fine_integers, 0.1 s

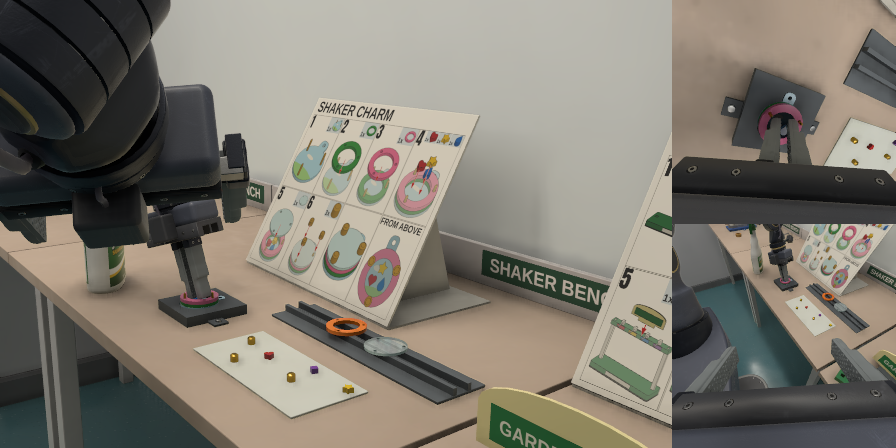R 279 -92 266, 25 82 -51, 96 -25 8, 110. L 447 433 33, 15 -26 -95, 47 -83 30, 7. Camera 200 -570 370, 40 89 -23, 91 -41 1
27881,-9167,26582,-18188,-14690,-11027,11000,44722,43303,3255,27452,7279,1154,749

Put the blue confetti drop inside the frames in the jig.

27875,-9165,26582,-18183,-14683,-11041,11000,44753,43270,3258,27458,7275,1158,1249
